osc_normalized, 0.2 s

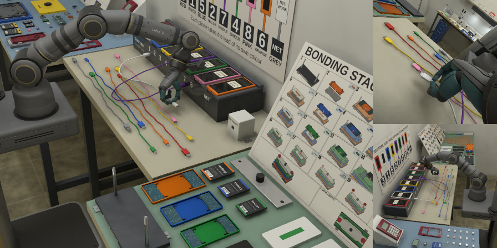R 459 -237 30, 7 -20 -98, -99 -10 -5, 0, tips 15 32 91, 16 45 92, 6 37 59. Base. Camera -146 -1435 802, 41 74 -54, 88 -47 2

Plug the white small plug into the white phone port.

[0.007, 0.057, 0.091, 0.000, 0.000, 0.055, 1.00, 0.000, 0.000, 0.000, 0.000, 0.000, 0.000, 0.000, 0.000, 0.000, 0.000, 0.000, 0.000]
